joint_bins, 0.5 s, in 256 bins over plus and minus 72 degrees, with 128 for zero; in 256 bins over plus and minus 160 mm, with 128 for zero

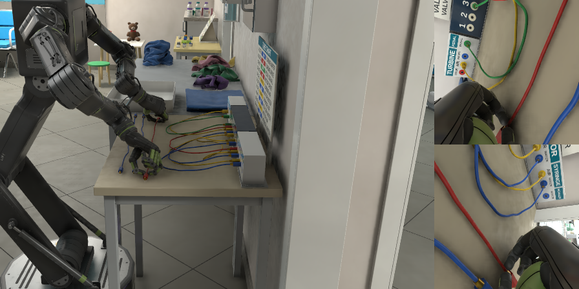R joints 54 60 -108 125 0 -90 78, 345 -331 0, 1 -56 -83, 100 0 0, 0, tips 18 36 106, 19 55 107, 6 43 67, -10 40 60, -21 40 54. L joints 39 46 -92 125 -6 -97 64, 346 223 0, 9 53 -84, -98 18 0, 0, tips 18 -36 106, 19 -55 107, 7 -45 63, -10 -43 56, -22 -42 51. Torso joints 463. Base. Camera 465 -1667 597, 6 94 -34, 100 -6 3

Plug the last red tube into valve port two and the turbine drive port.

130 128 127 128 127 129 123 0 128 129 128 128 128 128 128 128 126 128 128 127 128 129 126 128 128 127 128 126 128 127 0 128 128 128 128 128 128 128 128 128 128 128 128 128 128 128 128 128 128 128
